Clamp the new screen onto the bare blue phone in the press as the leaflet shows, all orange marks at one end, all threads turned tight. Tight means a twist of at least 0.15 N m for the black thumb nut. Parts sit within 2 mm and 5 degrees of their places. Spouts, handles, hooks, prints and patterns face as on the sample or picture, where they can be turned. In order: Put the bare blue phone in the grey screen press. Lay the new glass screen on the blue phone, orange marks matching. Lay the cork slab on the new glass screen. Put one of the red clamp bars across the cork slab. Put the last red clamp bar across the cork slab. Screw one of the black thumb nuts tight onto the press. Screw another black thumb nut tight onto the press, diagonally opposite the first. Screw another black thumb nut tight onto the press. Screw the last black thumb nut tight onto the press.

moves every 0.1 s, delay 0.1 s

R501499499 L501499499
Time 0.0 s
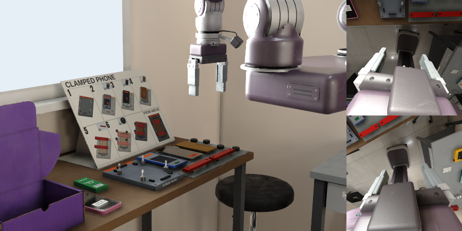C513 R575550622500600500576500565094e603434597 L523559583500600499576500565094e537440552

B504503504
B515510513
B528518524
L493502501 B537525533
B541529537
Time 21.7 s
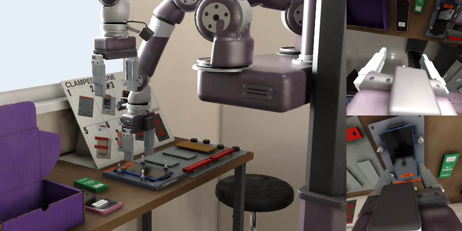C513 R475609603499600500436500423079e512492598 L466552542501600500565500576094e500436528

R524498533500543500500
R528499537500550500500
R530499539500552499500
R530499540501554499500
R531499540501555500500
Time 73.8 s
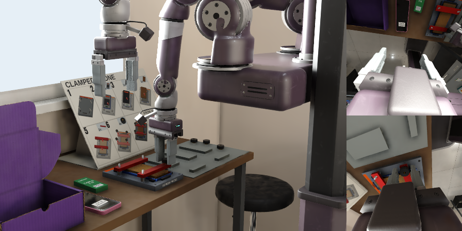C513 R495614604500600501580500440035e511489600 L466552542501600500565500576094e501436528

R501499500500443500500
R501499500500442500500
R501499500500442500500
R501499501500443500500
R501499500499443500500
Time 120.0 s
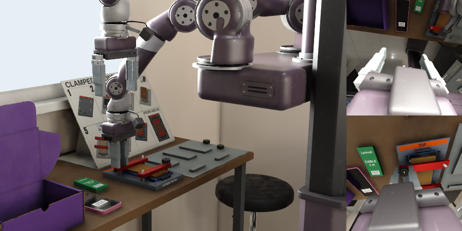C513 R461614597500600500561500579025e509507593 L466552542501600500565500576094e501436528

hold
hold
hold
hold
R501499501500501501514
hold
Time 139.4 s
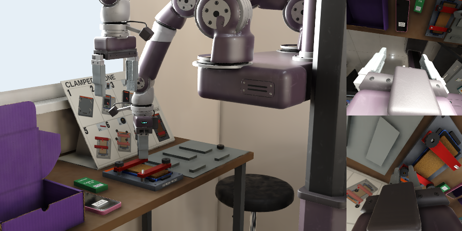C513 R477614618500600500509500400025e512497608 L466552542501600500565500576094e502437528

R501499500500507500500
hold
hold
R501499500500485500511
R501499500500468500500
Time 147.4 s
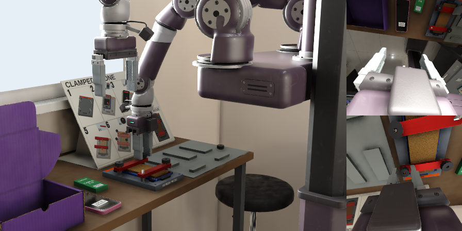C513 R477614618500600500440500420035e513498608 L466552542501600500565500576094e502437528

R501499501500525500500
R501499501500537501500
R501499501500548500500
R501499500500553500500
R502499500500553500500
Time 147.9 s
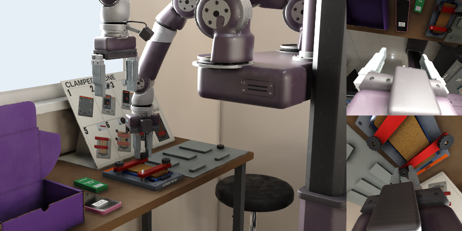C513 R477614618500600500404500473025e513498608 L466552542501600500565500576094e502437528

R502499500500553500500
R502499500500553500500
R502499500500554500500
R502499500500554500500
R502499500500553500500
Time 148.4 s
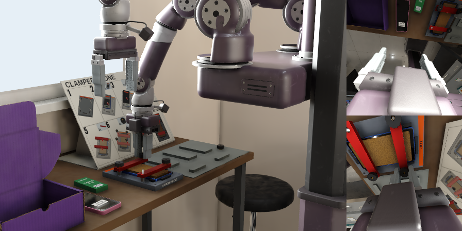C513 R477614618500600500427500568025e513498608 L466552542501600500565500576094e502437528

R502499500500553500500
R502499500500553500500
R502499500500553500500
R502499500500553499500
R502499500500554499500
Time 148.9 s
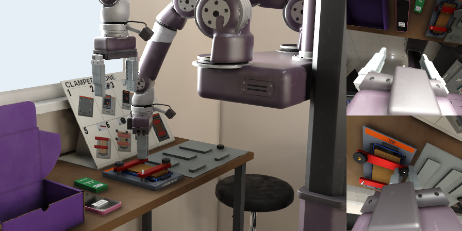C513 R477614618500600500530500596025e513498608 L466552542501600500565500576094e502437528

R502499499500554500500
R502499499500553500500
R502499499500553500500
R502499499500553500500
R501499499500553500500
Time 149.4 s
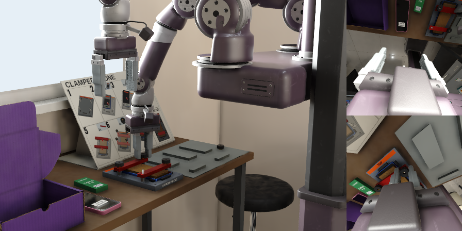C513 R477614618500600500594500534025e513498608 L466552542501600500565500576094e502437528

R501499499500553500500
R501499499500551500500
R501499500500548500500
R501499500500542500500
R501499500500534500500
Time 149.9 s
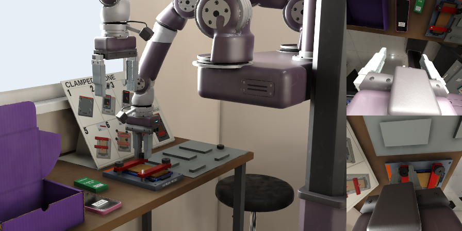C513 R477614618500600500582500443025e513498608 L466552542501600500565500576094e502437528

R501499500500527500500
R501499500500520500500
R501499500500511500490
hold
hold
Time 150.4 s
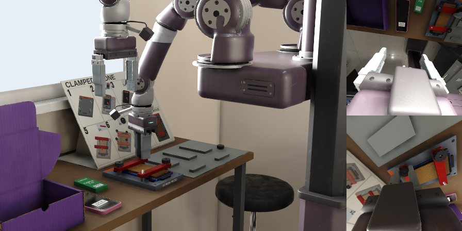C513 R477614618500600500556500417024e513498607 L466552542501600500565500576094e502437528

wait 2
R501499500500510500500
R501499500500519500500
R501499500500519500500
R501499500500516500500
R501499500500510500500
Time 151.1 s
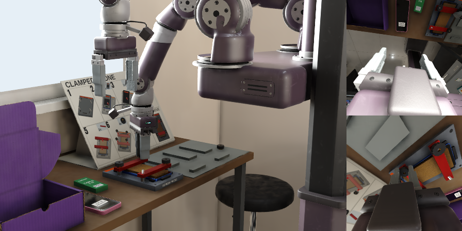C513 R477614618500600500536500407024e513498607 L466552542501600500565500576094e502437528

hold
hold
R502499500500501501514
hold
R501499500500501500500
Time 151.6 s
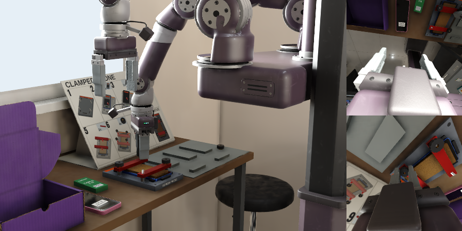C513 R477614618500600500530500405038e513498608 L466552542501600500565500576094e502437528

hold
R501499500
hold
hold
R502495500
R502491500
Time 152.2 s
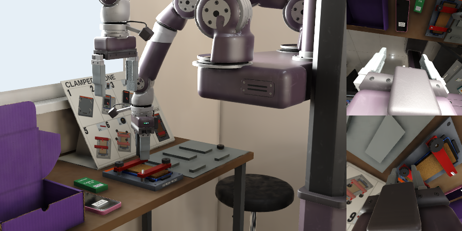C513 R477614618500600500530500405038e513498607 L466552542501600500565500576094e502437528

R501489500
R502490500500499500506
R504494503500496500500
R508497507500490500500
R519499516500477500500
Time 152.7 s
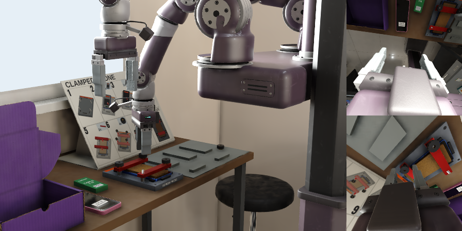C513 R478610619500600500534500406044e514494608 L466552542501600500565500576094e502437528

R530499526500463500500
R538499532500454500500
R541499535500449500500
R542499536500447500500
R542499536500447500500
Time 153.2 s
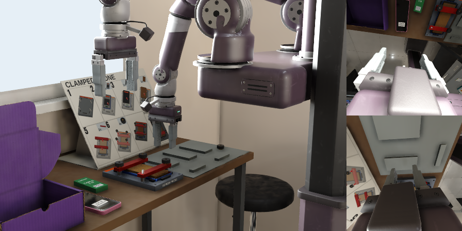C513 R499610636499600500595501468044e522488623 L466552542501600500565500576094e502437528

R540499535501449499500
R540499535501449499500
R541499535501449500500
R542500536500448500500
R542499537500447499500
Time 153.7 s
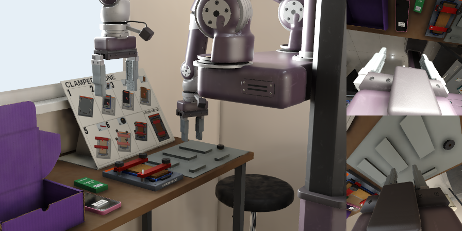C513 R519610653499600500585501553044e533486636 L466552542501600500565500576094e502437528

R541499536501448499500
R538500533501451500500
R534502530501456500500
R526505523501467499500
R518508515501478499500
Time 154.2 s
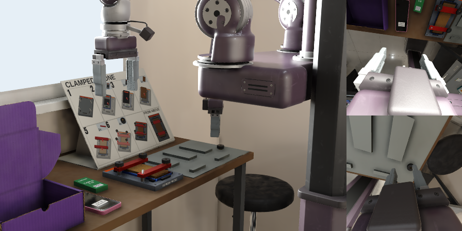C513 R541611671499600500505500600044e551487652 L466552542501600500565500576094e502437527

R510508507501488500500
R504507503
R501504500
R500501500
R500500499500500500500
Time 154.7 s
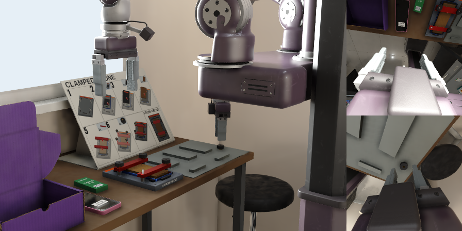C513 R544614673500600500495500600044e553491654 L466552542501600499565500576094e502437528

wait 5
R500499499
hold
R500499499
hold
hold
R501502499
R502506499
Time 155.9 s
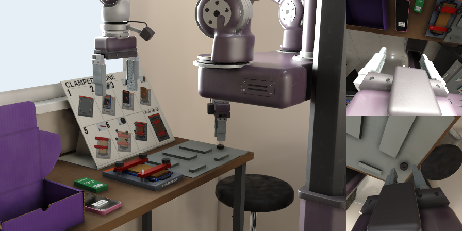C513 R544615673500600500495500600044e553491654 L466552542501600499565500576094e502437528

R502511498
R502515498
R501514499
R500509500
R501505499
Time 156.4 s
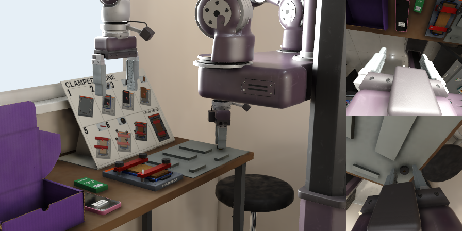C513 R544622673500600500495500600044e553497655 L466552542501600499565500576094e502437528

R501503499
hold
hold
R500499499500500500473
hold
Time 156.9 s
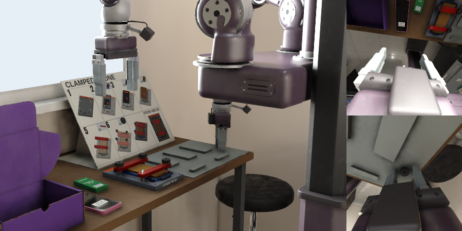C513 R544623673500600500495500600030e553499655 L466552542501600499565500576094e502437528

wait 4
R501499499500500500490
hold
hold
R500499500
hold
hold
hold
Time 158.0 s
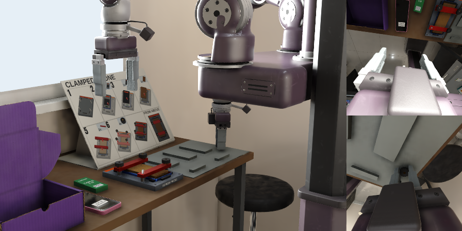C513 R544623673500600500495500600025e553499655 L466552542501600499565500576094e502437528

R501494499
R501487499
R500478499
R499469497500498499500
R494464489500490499500
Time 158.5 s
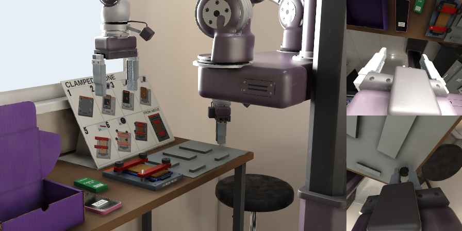C513 R544616673500600500494500600025e553494654 L466552543501600499565500576094e502437528

R486464479500481500500
R476471465500468500500
R468479451500457500500
R463488443499450500500
R460495441499446500500
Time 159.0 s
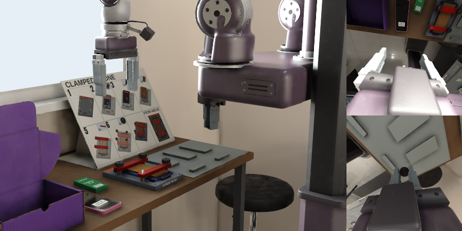C513 R529600652500600501434499575025e540476638 L466552542501600499565500576094e502437528

R460499440499445500500
R460500439499445500500
R460500438499445501500
R460500438499444501500
R460500439499445500500
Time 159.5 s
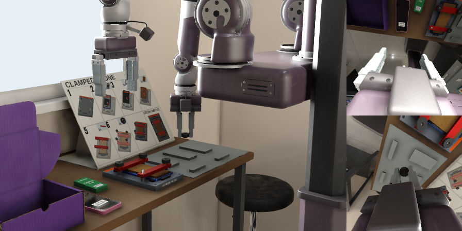C513 R506600620500600501402500480025e523476612 L466552542501600499565500576094e502437528

R460500439499445500500
R463500443498449501500
R466501447498453501500
R471503455499460501500
R476506463499467501500
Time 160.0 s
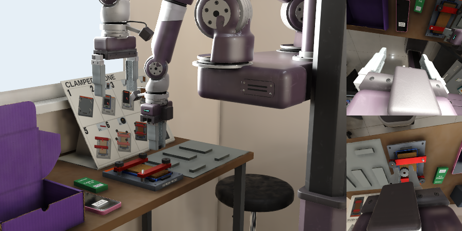C513 R486600593500600501450501413025e516480593 L466552542501600499565500576094e502437528

R484507474499476500500
R490507483499485500500
R495505491499492501500
R498502497
hold
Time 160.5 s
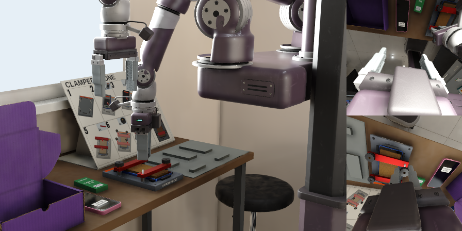C513 R479604583500600500481500402025e514486584 L466552542501600500565500576094e502437528

R501500500500499500500
hold
hold
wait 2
R502499501
R503499501
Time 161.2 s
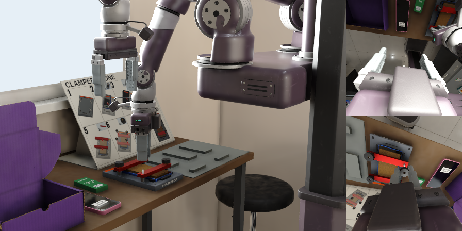C513 R479604583500600500482500402025e513487584 L466552542501600500565500576094e502437528

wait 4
R501499500
hold
hold
R500501500
R499504500
R499509499
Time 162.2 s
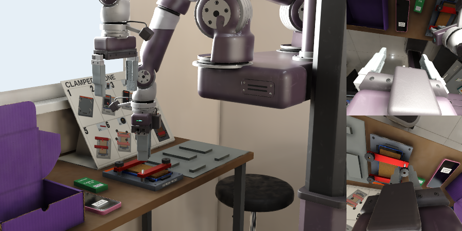C513 R479604583500600500482500402025e513487584 L466552542501600500565500576094e502437528

R499513499
R500512500
R501508500
R502507500
R501506500
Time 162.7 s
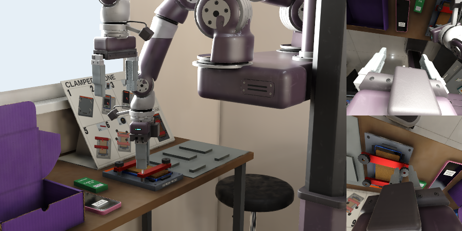C513 R478610583500600500482500402025e512492584 L466552542501600500565500576094e502437528

R501504500
R502503500
hold
hold
hold
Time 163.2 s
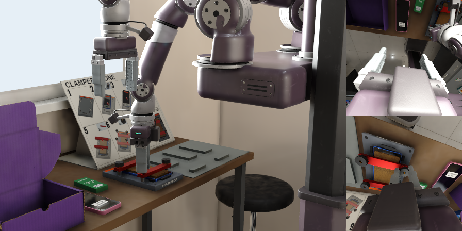C513 R478613583500600500482500402025e512495584 L466552542501600500565500576094e502437528

R502499499500510500500
R502500499500522500500
R502500499500538500500
R501500499500551500500
R501500499500557500500
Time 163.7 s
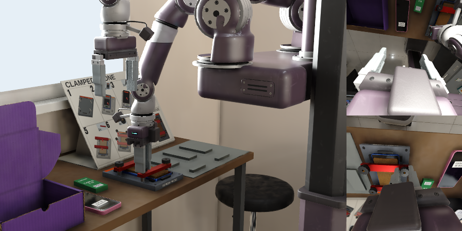C513 R478613583500600500442500418025e512495584 L466552542501600500565500576094e502437528

R501500499500558500500
R501500499500558500500
R501500499500558500500
R501500499500558500500
R501500499500558500500
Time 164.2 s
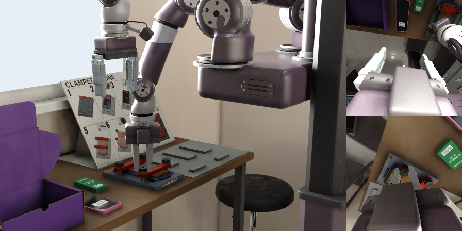C513 R478613583499600501400499504025e512495584 L466552542501600500565500576094e502437528

R501500500500558500500
R501500500500558500500
R501500500500558500500
R501500500499558500500
R501500500499558500500
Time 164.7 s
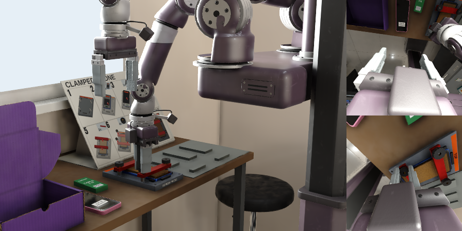C513 R478613583500600501459499591025e512495584 L466552542501600500565500576094e502437528

R501500500500558500500
R501500500500558500500
R501500500500558500500
R501500500500559501500
R501500500500558501500
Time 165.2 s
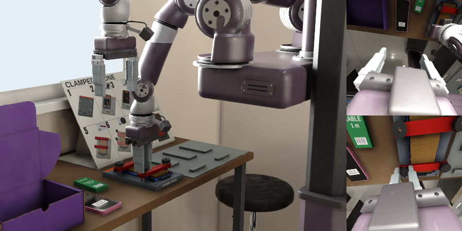C513 R478613583501600500563500578024e512495584 L466552542501600500565500576094e502437528

R502500500500558500500
R502500500500558500500
R502500500500558500500
R502500500500558500500
R502500500500558500500
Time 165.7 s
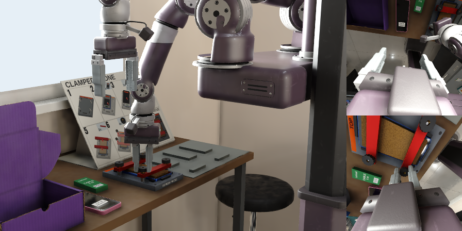C513 R478613583500600500598500479024e512495584 L466552542501600500565500576094e502437528

R502500500500557500500
R502500500500552500500
R502500499500541500511
R501500499500510500500
R501500499500479500500
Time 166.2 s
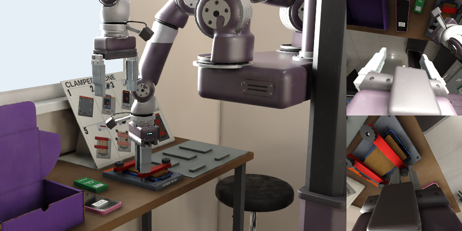C513 R478613583500600500536500407029e512495584 L466552542501600500565500576094e502437528

R501499500500458500500
R501499500500447500500
R501499500500443500500
R501499500500442500500
R501499500499442500500
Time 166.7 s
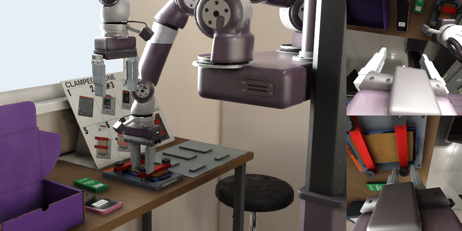C513 R478613583500600500591500458035e512496584 L466552542501600500565500576094e502437528

R502499500499443500500
R502499501500442500500
R501499501500442500500
R501499500500442500500
R501499500500443500500
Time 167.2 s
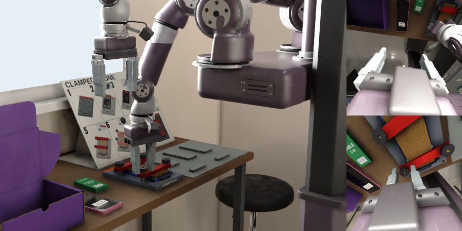C513 R478613583500600500570500571035e512496584 L466552542501600500565500576094e502437528

R501499500500443500500
R501500500500443500500
R501500500500442500500
R501499501500442500500
R501499501500442500500
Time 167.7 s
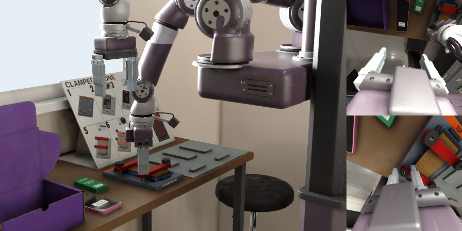C513 R478614583500600501468500595035e512496584 L466552542501600500565500576094e502437528

R502499500500443500500
R501499500500443500500
R501499500499444500500
R501499501499452500500
R501499501500466501482
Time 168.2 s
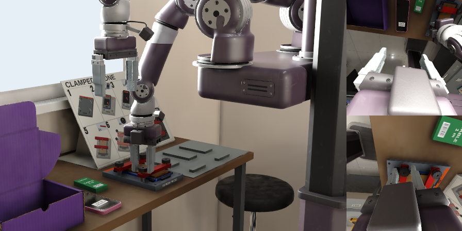C513 R478613583500600500403500525035e512496584 L466552542501600500565500576094e502437528

R501499500500495501500
R501499500500523500500
R502499500500543500500
R502499500500554500500
R502499499500557500500
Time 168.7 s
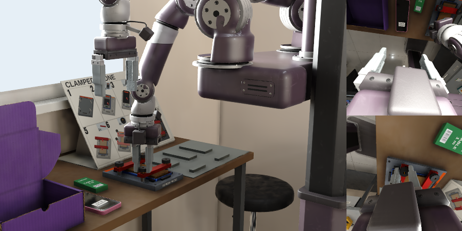C513 R478613583500600500409500542024e512496584 L466552542501600500565500576094e502437528

R502499499500558500490
R502499499500557500500
R501499499500557500500
R501499499500557500500
R501499499500557500500
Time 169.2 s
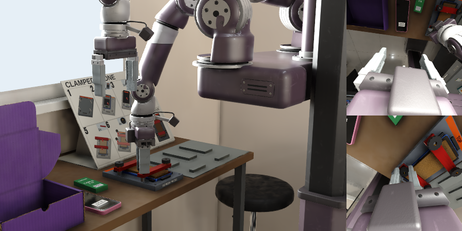C513 R478614583500600500486500599024e513496584 L466552542501600500565500576094e502437528

R501499499500558500500
R501499499500558500500
R501499499500558500500
R501499500500558500500
R501499500500557500500
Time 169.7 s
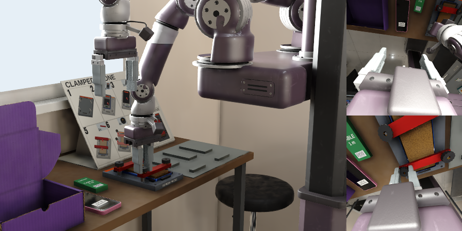C513 R478614583500600500582500557024e513496584 L466552542501600500565500576094e502437528

R501499500500558500500
R501499500500557500500
R501499500500557500500
R501499500500558500500
R501499500500556500500
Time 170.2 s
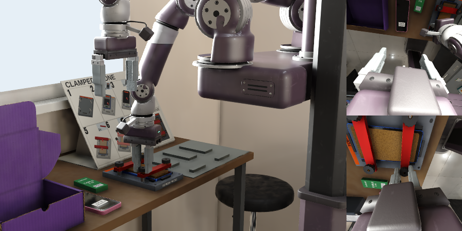C513 R478614583500600500588500452024e513496584 L466552542501600500565500576094e502437528

R501499500500548500500
R501499500500537500500
R501499500500520500500
R501499500500506500500
hold
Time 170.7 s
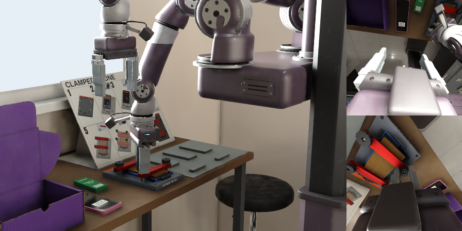C513 R478614583499600500529500404024e513496584 L466552542501600500565500576094e502437528

hold
R501499500500485500511
R501499500500469499500e496499500 Le501500500
R502499500500456499500
R502499500499447500500
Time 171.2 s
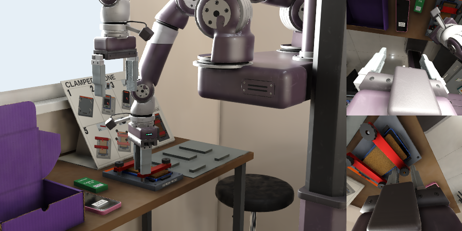C513 R478614583500600501549501413035e512496584 L466552542501600500565500576094e502437528

R502499499499443500500
R502499500500443500500
R501499500500442500500
R501499500500442500500
R502499500499443500500
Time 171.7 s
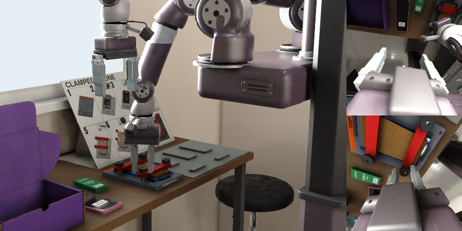C513 R478614583500600500600500501035e512495584 L466552542501600500565500576094e502437528

R502499500499442500500
R501500501500442500500
R501499501500442500500
R502499500500443500500
R502499500500443500500
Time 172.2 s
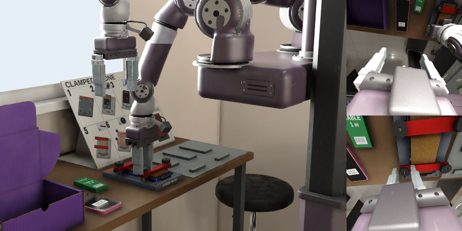C513 R478614583500600500543500590035e512496584 L466552542501600500565500576094e502437528

R501499500500443500500
R501499500500442500500
R501499501500442500500
R501499501500442500500
R501499500500443500500
